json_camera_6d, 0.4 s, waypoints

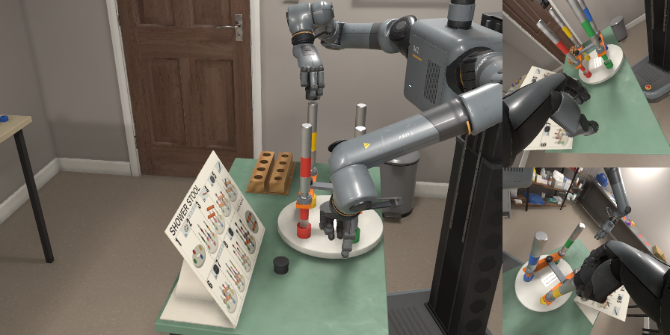R 179 -219 1508, 3 89 46, 15 45 -88, 31, tips 17 22 123, 26 69 125, 6 70 125, -14 43 56. L 199 165 1157, 3 89 46, 16 45 -88, 49, tips 17 -14 124, 26 -79 125, 6 -80 124, -13 -41 67. Base. Camera 916, -3 -89 -46
{"right": {"position": [0.179, -0.219, 1.508], "rotation": [0.988, -0.099, 0.120, 0.151, 0.446, -0.882], "gripper": 0.031, "thumb": [0.017, 0.022, 0.123], "index": [0.026, 0.069, 0.125], "middle": [0.006, 0.070, 0.125], "ring": [-0.014, 0.043, 0.056]}, "left": {"position": [0.199, 0.165, 1.157], "rotation": [0.987, -0.095, 0.127, 0.157, 0.448, -0.880], "gripper": 0.049, "thumb": [0.017, -0.014, 0.124], "index": [0.026, -0.079, 0.125], "middle": [0.006, -0.080, 0.124], "ring": [-0.013, -0.041, 0.067]}, "base": [0.000, 0.000, 0.000]}

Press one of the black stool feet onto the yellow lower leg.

{"right": {"position": [0.181, -0.210, 1.512], "rotation": [0.988, -0.106, 0.116, 0.151, 0.448, -0.881], "gripper": 0.016, "thumb": [0.019, 0.049, 0.115], "index": [0.025, 0.056, 0.121], "middle": [0.006, 0.057, 0.120], "ring": [-0.013, 0.043, 0.056]}, "left": {"position": [0.199, 0.165, 1.156], "rotation": [0.987, -0.095, 0.128, 0.157, 0.448, -0.880], "gripper": 0.049, "thumb": [0.017, -0.014, 0.123], "index": [0.026, -0.079, 0.125], "middle": [0.006, -0.080, 0.124], "ring": [-0.013, -0.040, 0.066]}, "base": [0.000, 0.000, 0.000]}
